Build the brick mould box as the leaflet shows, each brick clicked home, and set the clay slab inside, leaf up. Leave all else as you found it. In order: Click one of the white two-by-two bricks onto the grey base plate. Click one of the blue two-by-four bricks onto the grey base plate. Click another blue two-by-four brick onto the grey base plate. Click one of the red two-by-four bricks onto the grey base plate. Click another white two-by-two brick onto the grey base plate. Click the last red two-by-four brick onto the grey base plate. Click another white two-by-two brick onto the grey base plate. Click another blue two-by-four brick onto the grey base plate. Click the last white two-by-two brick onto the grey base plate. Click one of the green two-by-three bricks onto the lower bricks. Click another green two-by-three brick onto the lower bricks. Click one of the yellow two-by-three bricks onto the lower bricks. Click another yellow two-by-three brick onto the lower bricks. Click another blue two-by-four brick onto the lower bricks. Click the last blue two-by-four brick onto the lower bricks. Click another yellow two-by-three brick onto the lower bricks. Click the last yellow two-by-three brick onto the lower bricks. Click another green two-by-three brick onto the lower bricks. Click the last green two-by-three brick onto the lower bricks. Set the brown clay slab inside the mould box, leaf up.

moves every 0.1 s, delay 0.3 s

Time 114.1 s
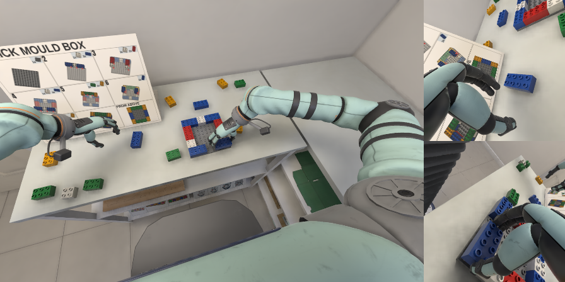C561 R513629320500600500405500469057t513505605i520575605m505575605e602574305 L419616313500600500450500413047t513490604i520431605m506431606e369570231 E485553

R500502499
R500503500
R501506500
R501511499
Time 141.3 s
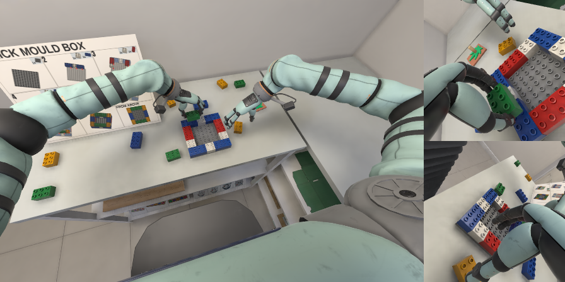C561 R528616332500600500405500470078t513494605i520584605m505585605e609562301 L484618343501600498405500468042t514486604i520432605m506432605e412567287 E485553

hold
hold
hold
hold
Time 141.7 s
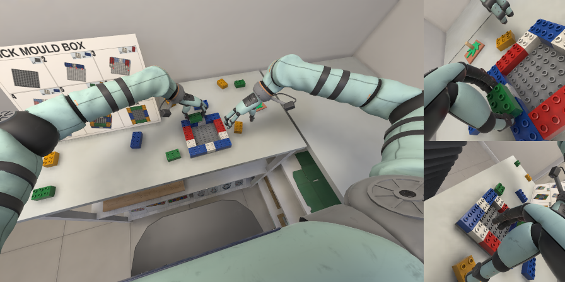C561 R528615332500600500405500470078t513494605i520584605m505585605e609562301 L486624344501600499406500467042t514486604i520432605m506432605e414569287 E485553

L498498499
hold
hold
hold
L499500498500502500500
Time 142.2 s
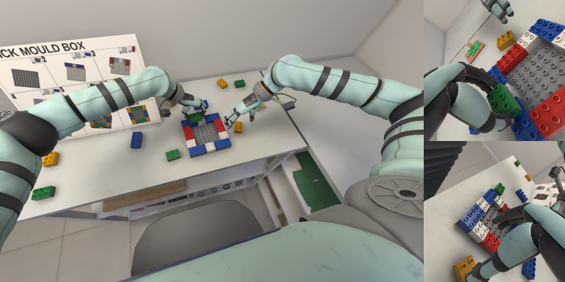C561 R528615332500600500405500470078t513494605i520584605m505585605e609562301 L486624345501600499406500467042t514486604i520432605m506432605e414569287 E485553

L499502497500504500500
hold
L499500498
L499500498
L499501498
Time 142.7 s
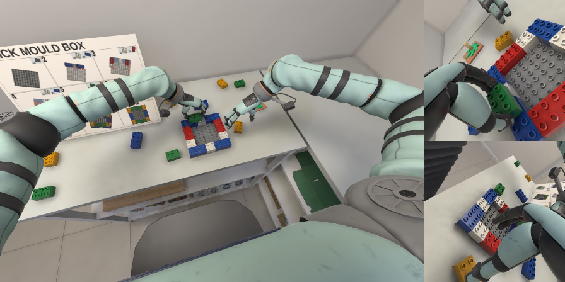C561 R528615332500600500405500470078t513494605i520584605m505585605e609562301 L486624344501600499405500470042t514486604i520432605m506432605e414570287 E485553

L500501499
L500501499
L499504499
L499507499
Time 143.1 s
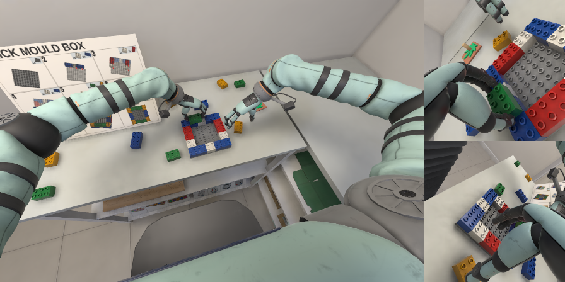C561 R528615332500600500405500470078t513494605i520584605m505585605e609562301 L486625344501600499405500470042t514486604i520432605m506432605e414570286 E485553

L499510498
L499512498
L499510499
hold
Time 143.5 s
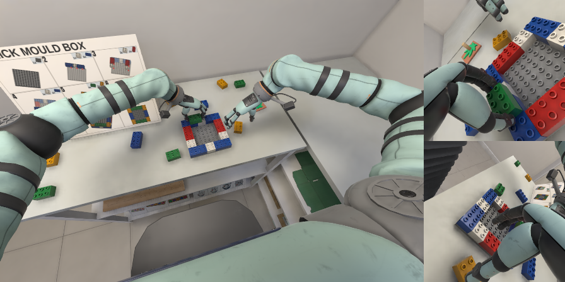C561 R528615333500600500405500470078t513494605i520584605m505585605e609562302 L486626345501600499405500470042t514486604i520432605m506432605e414571287 E485553

hold
R500491506500506500500t500503500i500497500m500496500 L499503499t501476494i499512499m499511498
R501484512500512500500t500508500i500491500m500491500 L499498499t500492499i500504500m500504500
R503486520500515500500t500512500i500488500m500487500 L499498498t500501500i500499500m500499500
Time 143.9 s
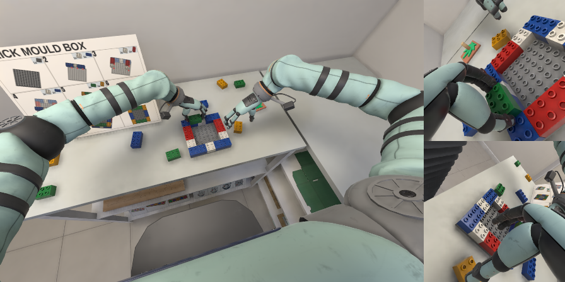C561 R528615333500600500405500470078t513494605i520584605m505585605e608563303 L486627345501600499405501470042t513486604i520432605m506432604e415572287 E485553

R504491528500517500500t500511500i500490500m500493501 L499498498t500501500i500499500
R504495531501518500500t500503500i500495500m500495501 L499496498t500501500i500498500m500498500
R503497531501519500500t500504500i500497500m500497500 L499493498t500502500i500498500m500498500
R504498531501519500500t500505500i500497500m500496500 L499486498t500506500i500495500m500495500
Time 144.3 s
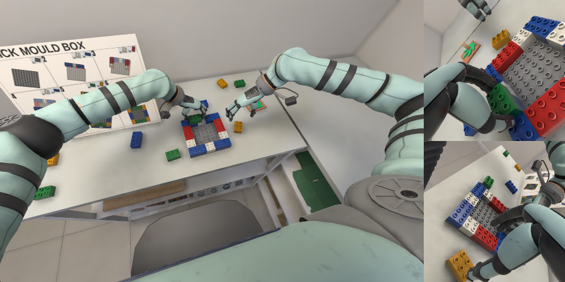C561 R528611338500600500401500485063t513501605i520577605m505577605e609559301 L486626344501600499405500470044t513488604i520431605m505432605e414571286 E485553

R504499532501518500500t500501500i500499500m500498500 L498478498t500512499i500491500m500490500
R504498532501518500500t500502500i500498500m500498500 L492471497t500509500i500493500m500492501
R504499532501519500500t500499500i500501500m500500499 L484468494t499505500i500497500m500497500
R504499532501519500500m500501500 L470475490t499500500i500501500m500501500
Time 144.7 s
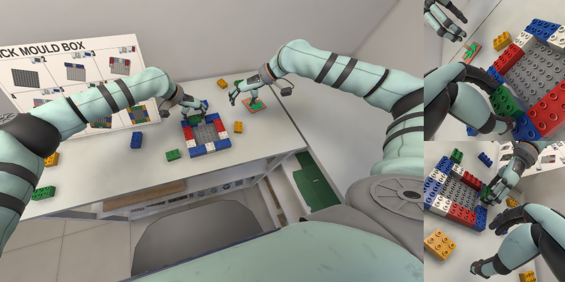C561 R530610352500600500401500513051t513507605i520571605m505571605e608559303 L486624344500600499405500470050t513490604i520429605m505429605e414569286 E485553

R503498532500519499500m500501500 L457484486m500502500
R503498532501519499500 L450492484t500499500e463494478
R504499532501519500500 L448497483
R505499532501519500500 L448499483
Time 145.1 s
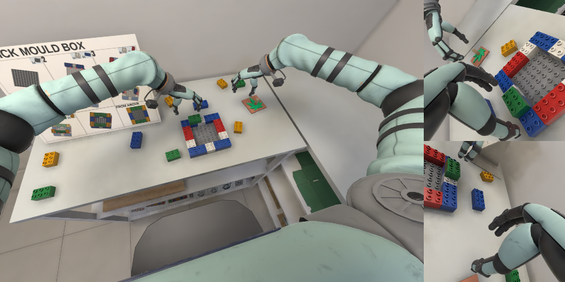C561 R532610367499600500408499540049t513508605i520570605m505570605e604560306 L478612342500600500405500470064t513499604i520422605m506422605e405563284 E485553

R504499532501518499500 L448500484
R504500532501518499500 L448500484
R504502532501519500500 L448500483
R504506531501519500500 L448499483500500500500
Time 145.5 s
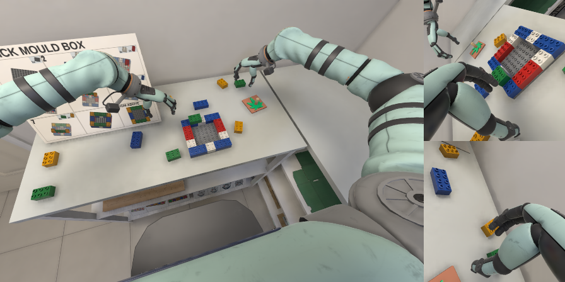C561 R535610382499600499424500565050t513508605i520571605m505571605e599560311 L457610335501600500405500470063t513498604i520423605m506423605e389561272 E485553

R504511529501519499500 L448499484
R503518523501518499500 L448500484e484494473
R502522516502517499500 L449500484
R502522508502513499500 L452499485
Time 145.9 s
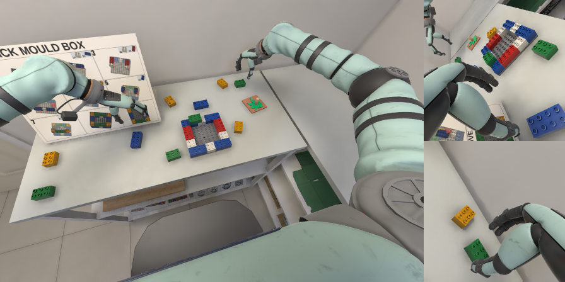C561 R537612397499600499445500583050t513508605i520571605m505571605e590561316 L434610328501600500405501470063t513498604i520423605m506423605e378560259 E485553

R501518502501509499500e489506503 L456499486
R501510500 L463502487
R500502499 L470505489
L480509493500500501500
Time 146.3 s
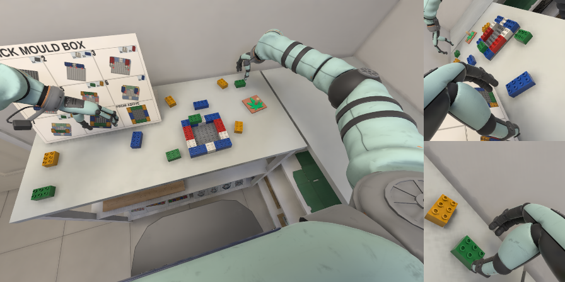C561 R538620405499600500465500594050t513508605i520571605m505571605e582565319 L414610322501600500405501470063t513498604i520423605m506423605e371558247 E485553

L490512496
L496508498
hold
hold
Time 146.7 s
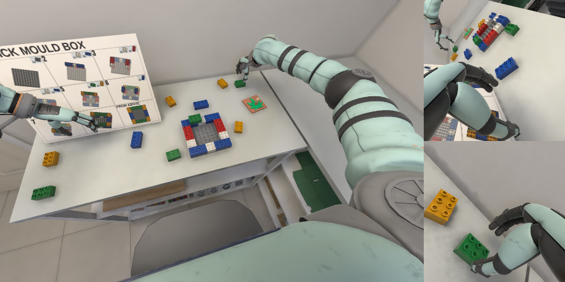C561 R538624405500600500470500595050t513508605i520571605m505571605e581565319 L398613317501600500405501470063t513498604i520423605m506423605e369558241 E485553

hold
hold
hold
L502498500
hold
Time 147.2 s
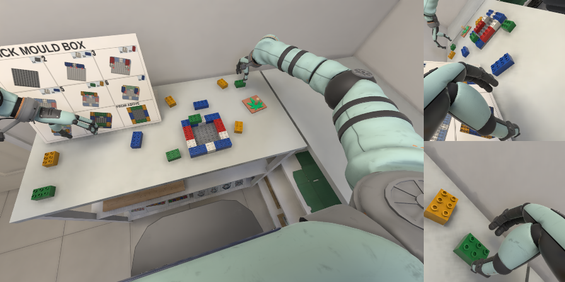C561 R538624405500600500470500595050t513508605i520571605m505571605e581565319 L397616317500600500405500470063t513498604i520423605m506423605e369559241 E485553

hold
L501499498
R501498498
R501499498t500501500i500497500m500497500
R501506498t500502500i500498500m500498500
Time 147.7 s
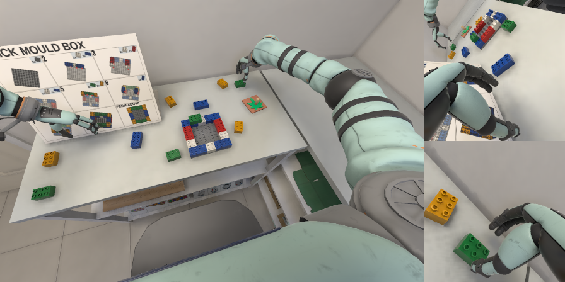C561 R538624405500600500470500595050t513508605i520571605m505571605e581566319 L397615317500600500405500470063t513498604i520423605m506423605e370559241 E485553

R501512497500501501500t500512499i499494500m500494499
R501514498t500503500i500498500m500498500
R501514499500500500500t500507499i500495499m500495499
R501510498t500501500i500498500m500499501
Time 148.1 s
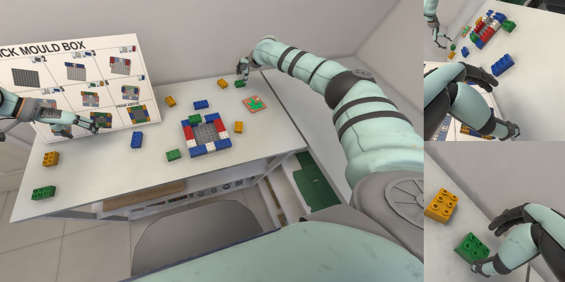C561 R538624405500600500470500595049t513508605i520570605m505570605e581566319 L397616317500600500405500470063t513498604i520423605m506423605e369559241 E485553

R500505498t500504500i500495500m500496500
R500502499t500503500m500496500
Rt500504500i500495500m500495500
Rt500504500i500495500m500495500
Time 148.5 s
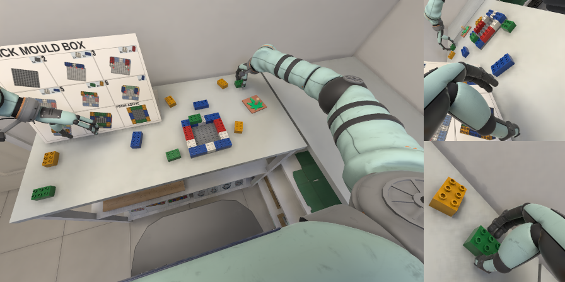C561 R538631405500600500471500596038t513515604i520565605m505565605e579570319 L397616317500600500405500470063t513498604i520423605m506423605e369559241 E485553

Rt500504500m500496500
Rt500502500i500499500m500499500
R501496498t501514497i499494499m500495498
R501489498t502525492i499489497m500490496
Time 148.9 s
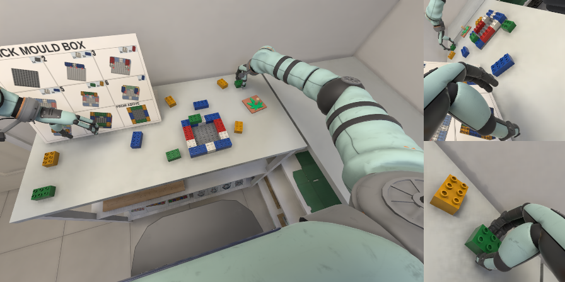C561 R538633405500600500471500596029t513518605i520560605m505560605e579570319 L397616317500600500405500470063t513498604i520423605m506423605e369559241 E485553

R500480498t503531488i498485495m499486494
R498472494t503529489
R494468489t503529488i498483495m499485494
R486469479
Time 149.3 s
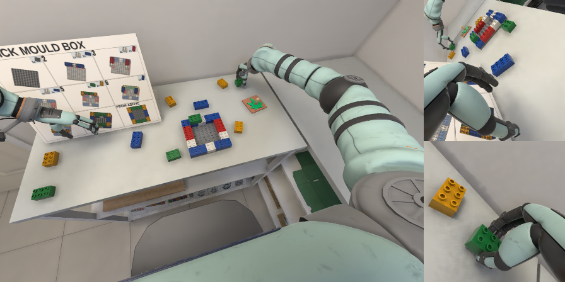C561 R538630405500600500471500596026t513520604i520559605m506559605e580569319 L397616317500600500405500470063t513498604i520423605m506423605e369559241 E485553

R482474471m500485495
R488485479
hold
hold
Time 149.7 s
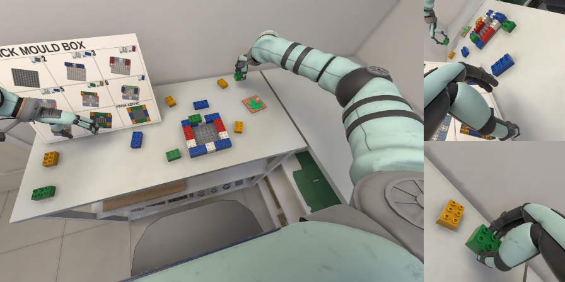C561 R535618400500600500471500596025t513521604i520559605m505559605e585563318 L397616317500600500405500470063t513498604i520423605m506423605e369559241 E485553

hold
R500498499
hold
R500497498
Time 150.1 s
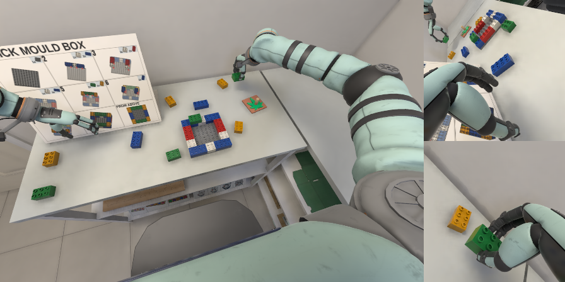C561 R532615395500600500471500596025t513521604i520559605m505559605e588561317 L397616317500600500405500470063t513498604i520423605m506423605e370559241 E485553

hold
R500498499
hold
hold
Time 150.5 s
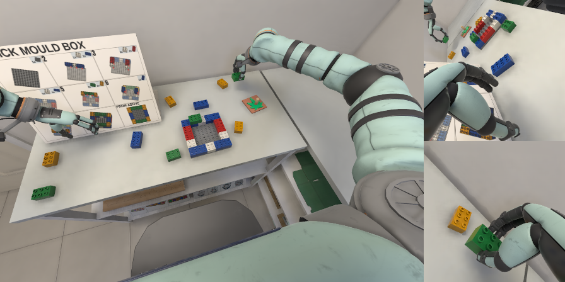C561 R531615395500600500471500596025t513521604i520559605m505559605e588560317 L397616317500600500405500470063t513498604i520423605m506423605e369559241 E485553

R488496481
R476494463e506493498
R472495457500499500500
R472498457
R472500456
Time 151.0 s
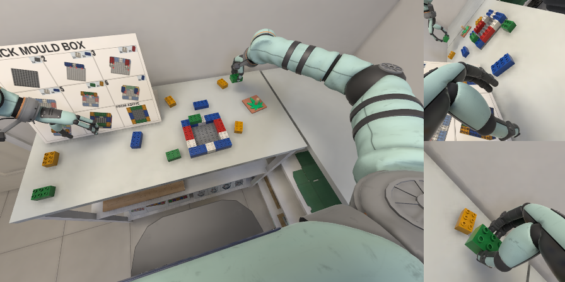C561 R528614389500600500471500596025t513521604i520559605m505559605e589560317 L397616317500600500405500470063t513498604i520423605m506423605e369559241 E485553

R471499457
R471499457
R472499457
R474500460
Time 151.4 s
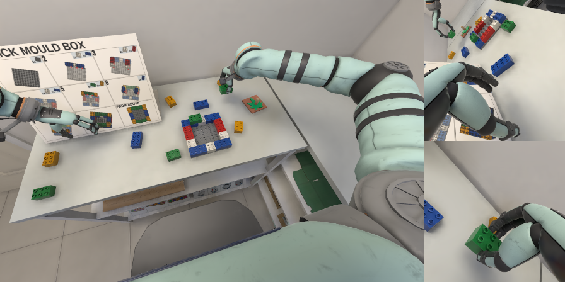C561 R517614373500600501470499595025t513521604i520559605m505559605e590559316 L397616317500600500405500470063t513498604i520423605m506423605e370559241 E485553

R478503465
R484511475500499500500
R491519485
R497520492
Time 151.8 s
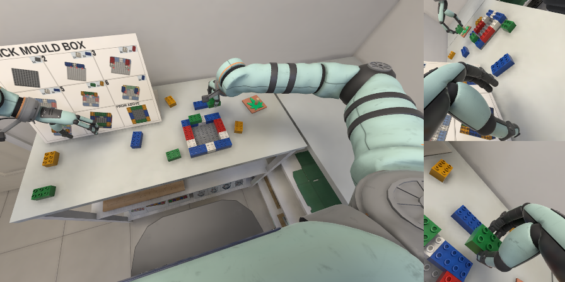C561 R503614353500600500470500595025t513521604i520559605m506559605e585561319 L397616317500600500405500470063t513498604i520423605m506423605e370559241 E485553

R500516497
R501509499
hold
hold
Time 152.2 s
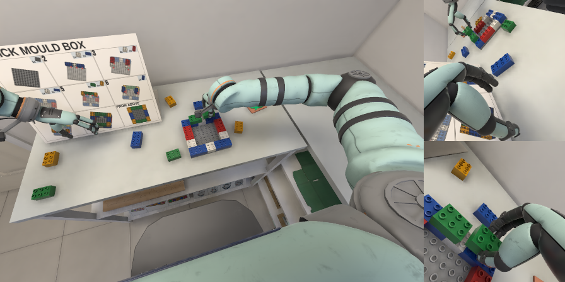C561 R500622348500600500469499595025t513521604i520559605m506559605e581566319 L397616317500600500405500470063t513498604i520423605m506423605e370559241 E485553

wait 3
R501499500
hold
R501499500
hold
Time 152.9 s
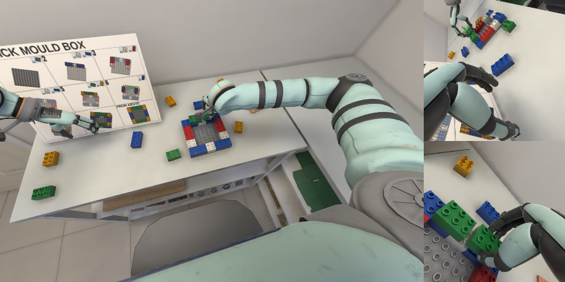C561 R500624348500600500469500595025t513521604i520559605m506559605e581568319 L397616317500600500405500470063t513498604i520423605m506423605e370559241 E485553

hold
R498500498500501501500
R495501497
R497500497
R500500498
R501501499
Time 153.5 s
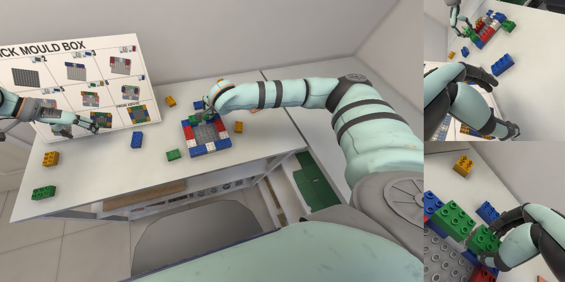C561 R499624348499600500470499595025t513521604i520559605m506559605e581568319 L397616317500600500405500470063t513498604i520423605m506423605e370559241 E485553

R501501499
R501501499
R500501499
R500504499
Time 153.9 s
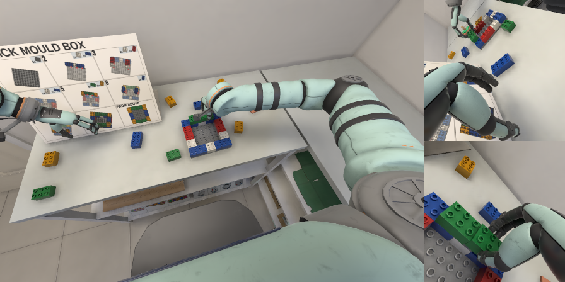C561 R498625348499600500470499595025t513521604i520559605m506559605e580569319 L397616317500600500405500470063t513498604i520423605m505423605e370559241 E485553

R501507499t504529489m499485494
R501509499e498503500
R501511499
R501510499
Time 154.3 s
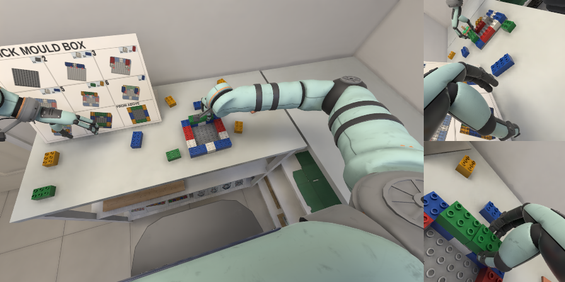C561 R498626348499600501470499595025t513521604i520559605m505559605e580570319 L397616317500600500405500470063t513498604i520423605m506423605e370559242 E485553

hold
hold
R501503499t502523493i499488497m500489497
R501498499t501508498i499496499m500496499
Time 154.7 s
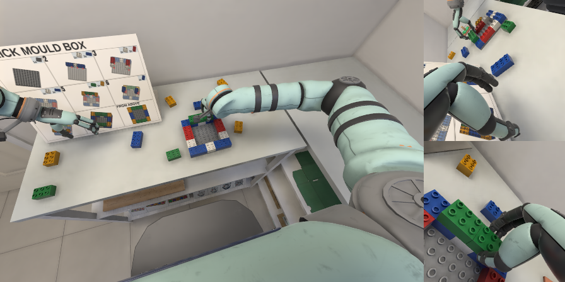C561 R498627349499600501470498595025t513521604i520558605m505559604e579570320 L397616318500600500405500470063t513498604i520423605m506423605e370560243 E485553

R501498499t500499500i500501500m500501500
R501498499t500499500
R501496498t500499500i500502500m500502500
R501493498t500499500i500502500m500502500
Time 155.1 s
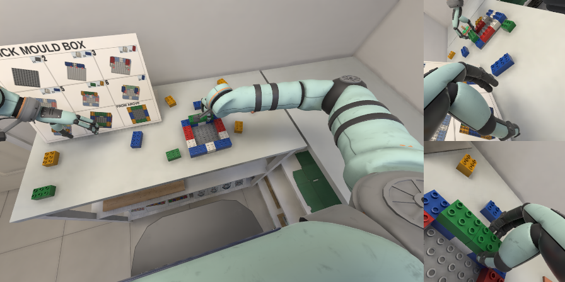C561 R498626348499600500470499595027t513519604i520559605m505559605e580569319 L397616317500600500405500470063t513498604i520423605m506423605e370560242 E485553

R501485499t500494500i500506500m500506500
R502478502t500491500i500509500m500510500
R505478512500498500500t500493500i500507500m500507500
R509482524500495500500t500498500i500501500m500501500
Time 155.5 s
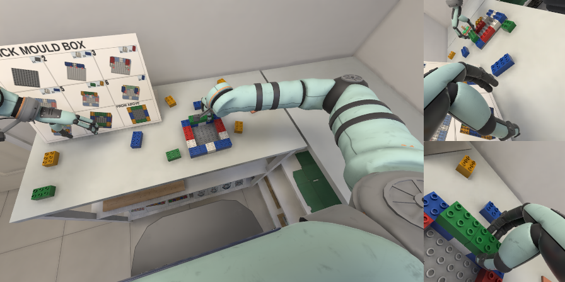C561 R498625347499600500470499595031t513517604i520561605m505561605e580569319 L397615317500600500405500470063t513498604i520423605m506423605e370559241 E485553

R513488536500494500500t500496500i500504500m500504500
R516495545500493500500t500491500i500509500m500509500
R517498550500492500500t500490500i500511500m500510500
R518499551501492500500
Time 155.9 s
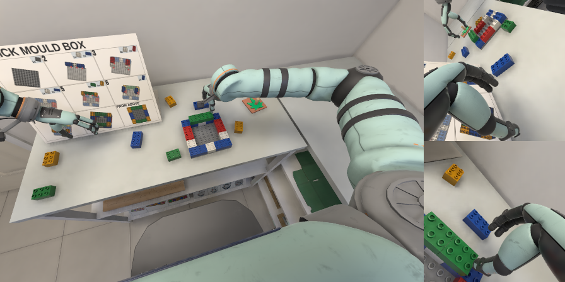C561 R501617355499600500465499594045t512510604i520568605m505568605e582563320 L397616317500600500405500470063t513498604i520423605m506423605e370559241 E485553

R518499550501492500500
R517498549501492500500
R516499547501493500500
R515501543501494500500
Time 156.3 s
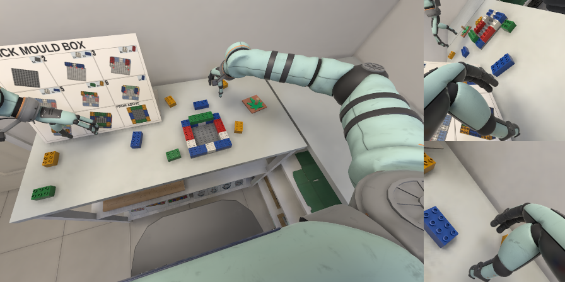C561 R508616377500600499454500589064t512501604i520578605m505578605e583562319 L397616317500600500405500470063t513498604i520423605m506423605e370559241 E485553

R513506536501494500500
R510511528501495500500
R506515515501497500500
R502516504501498500500
